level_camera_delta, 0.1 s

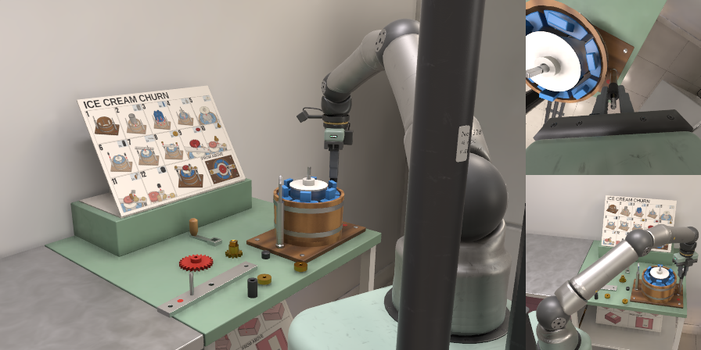R 184 360 1305, 0 100 0, 20 0 98, 18. Base. Camera 512, 0 27 96, 100 1 0

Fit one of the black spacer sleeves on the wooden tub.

R500500500500500500515
